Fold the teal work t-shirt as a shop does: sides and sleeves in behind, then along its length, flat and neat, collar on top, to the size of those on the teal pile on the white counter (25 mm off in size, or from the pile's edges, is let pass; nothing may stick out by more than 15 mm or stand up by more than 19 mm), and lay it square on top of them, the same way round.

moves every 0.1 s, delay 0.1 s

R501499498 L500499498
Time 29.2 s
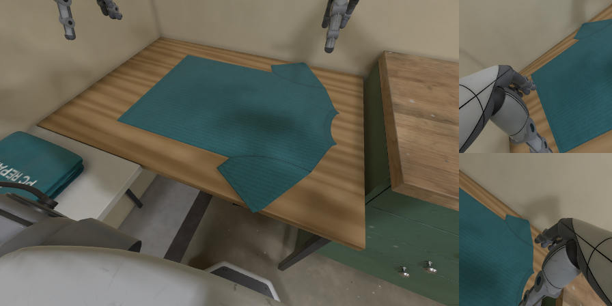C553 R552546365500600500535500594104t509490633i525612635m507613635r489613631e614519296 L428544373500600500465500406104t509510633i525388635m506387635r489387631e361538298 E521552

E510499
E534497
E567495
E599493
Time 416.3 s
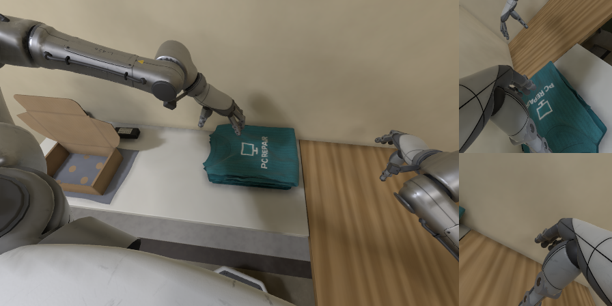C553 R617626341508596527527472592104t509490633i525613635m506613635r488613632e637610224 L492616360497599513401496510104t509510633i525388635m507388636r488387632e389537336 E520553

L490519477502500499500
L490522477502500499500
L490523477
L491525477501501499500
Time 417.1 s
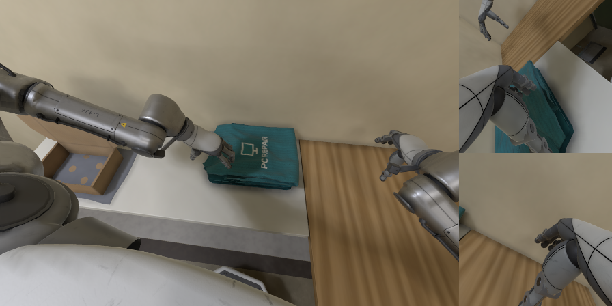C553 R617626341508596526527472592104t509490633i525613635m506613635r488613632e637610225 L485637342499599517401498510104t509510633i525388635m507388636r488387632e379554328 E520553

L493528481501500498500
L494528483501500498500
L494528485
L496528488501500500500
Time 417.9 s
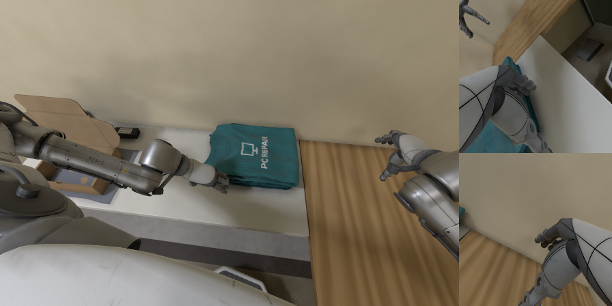C553 R617626341508596526527472592104t509490633i525613635m506613635r488613632e637610225 L481661333502598520401500511104t509510633i525388635m507388636r488387632e376575321 E520553

L500517502
L500509504
L501502506
L500499507
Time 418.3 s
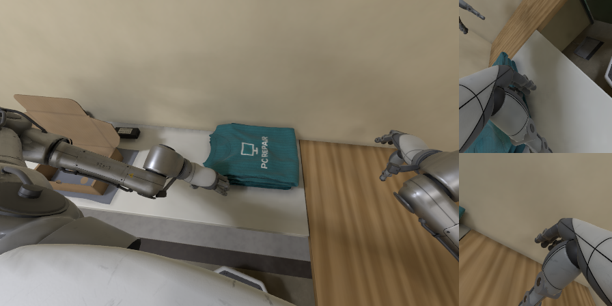C553 R617626341508596526527472592104t509490633i525613635m506613635r488613632e637610225 L482666335503598520401500511104t509510633i525388635m507388636r488387632e377578321 E520553

L500499506
L500499506
L500499506
L499499506
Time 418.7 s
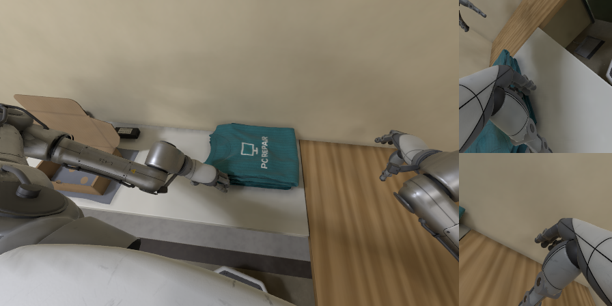C553 R617626341508596526527472592104t509490633i525613635m506613635r488613632e637610225 L482666338502598520401500511104t509510633i525388635m507388636r488387632e378577323 E520553

L499499505
L500499504
L500500503r499501500
L500500501
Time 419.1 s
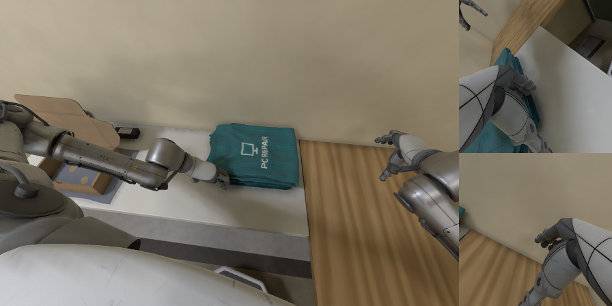C553 R617626341508596526527472592104t509490633i525613635m506613635r488613632e637610225 L482665340503598520401500511104t509510633i525388635m507388636r489386631e379576323 E520553

hold
hold
L500500501r499502500
L500499502
hold
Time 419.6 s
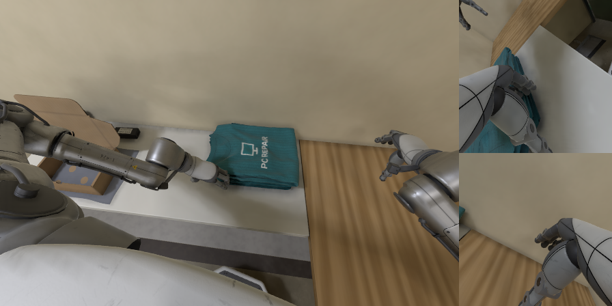C553 R617626341508596527527472592104t509490633i525613635m506613635r488613632e637610225 L482665341503598520401500511104t509510633i525388635m507388636r489386631e379576324 E520553

L500500499
L499500495r501500500
L499500492r501499500e500500500
L499499489
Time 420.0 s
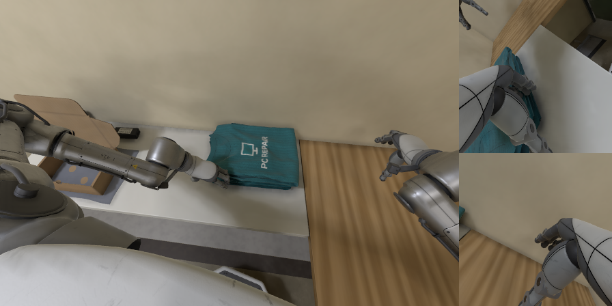C553 R617626341508596526527472592104t509490633i525613635m506613635r488613632e636610225 L481665340503598520401500511104t509510633i525388635m507388636r488388631e379576323 E520553

L499498487
L499492487
L499484490
L501478492
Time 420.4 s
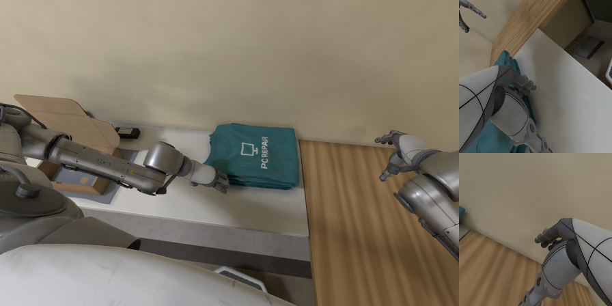C553 R617626341508596526527472592104t509490633i525613635m506613635r488613632e637610225 L481663335502598520401500511104t509510633i525388635m507388636r489387631e377575322 E520553

L502476495
L503474500499500501500
L503472505
L504470509499500501500
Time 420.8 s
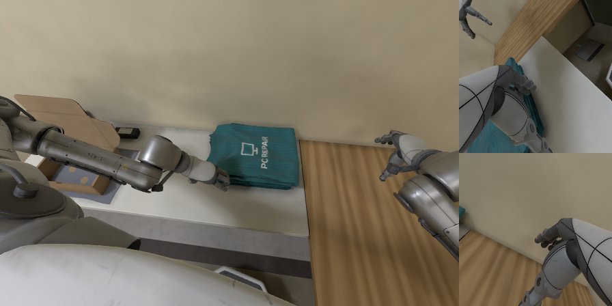C553 R617626341508596526527472592104t509490633i525613635m506613635r488613632e637610225 L482654334502598520401500511104t509510633i525388635m507388636r489387631e377569323 E520553

L505468513499500501500
L506467516498500501500
L507468518
L508469518499499501500
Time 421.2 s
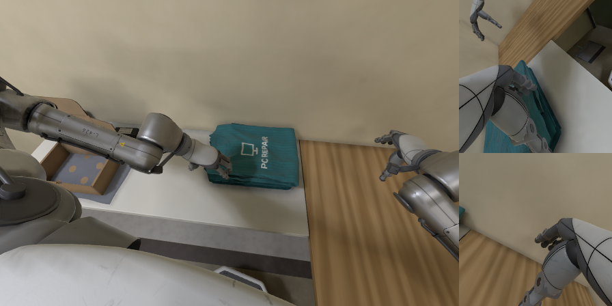C553 R617626341508596526527472592104t509490633i525613635m506613635r488613632e637610225 L484639341501598517401499511104t509510633i525388635m507388636r489387631e379554328 E520553

L508469519498499501500
L508470520498500501500
L509471520499500501500
L510473520499500501500
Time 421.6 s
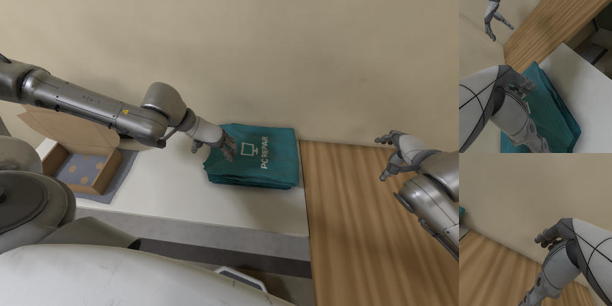C553 R617626341508596526527472592104t509490633i525613635m506613635r488613632e636610225 L488627349499599515401497511104t509510633i525388635m507388636r489387631e383543332 E520553

L511474521498500501500
L511477521e516482511
L510478520499500501500
L509481519499500502500
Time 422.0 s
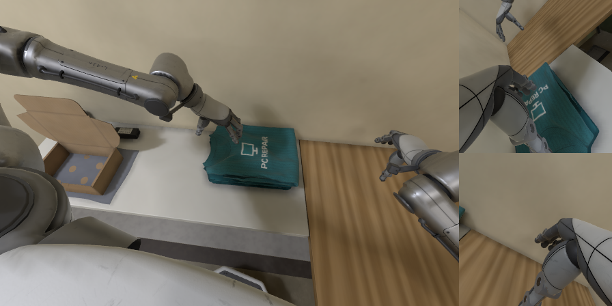C553 R617626341508596526527472592104t509490633i525613635m506613635r488613632e636610224 L492616359498599513401497511104t509510633i525388635m507388636r489387631e389535336 E520553

L509483518499500501500
L509485516499499500500
L507487513499499501500
L504492508
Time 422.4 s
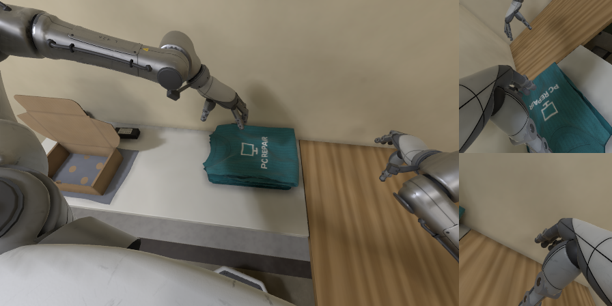C553 R617626341508596526527472592104t509490633i525613635m506613635r488613632e636610224 L496610366497599511401496510104t509510633i525388635m507388636r489387631e393533338 E520553

L501497502500500500500
hold
hold
hold
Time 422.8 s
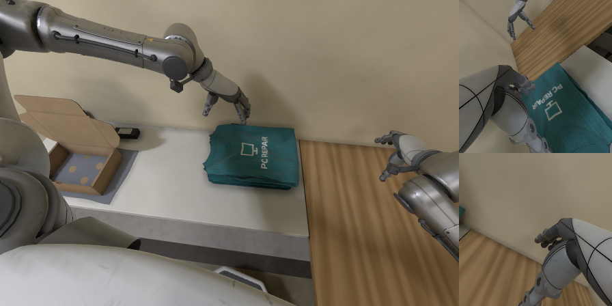C553 R617626341508596526527472592104t509490633i525613635m506613635r488613632e636610224 L497608368496599510401495510104t509510633i525388635m507388636r489387631e394532339 E520553

hold
hold
hold
hold
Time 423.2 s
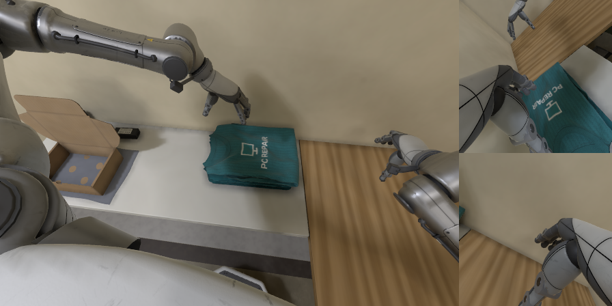C553 R617626341508596526527472592104t509490633i525613635m506613635r488613632e636610224 L497608368496599510401495510104t509510633i525388635m507388636r489387631e394532339 E520553

hold
hold
hold
hold
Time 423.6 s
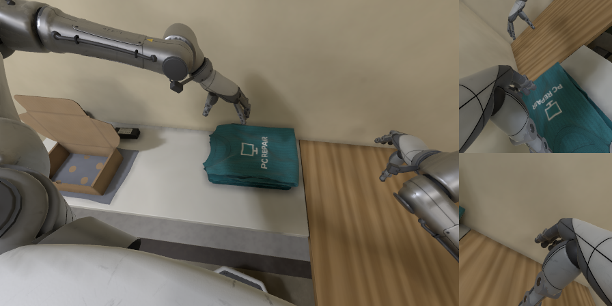C553 R617626341508596526527472592104t509490633i525613635m506613635r488613632e636610224 L497608368496599510401495510104t509510633i525388635m507388636r489387631e394532339 E520553

done
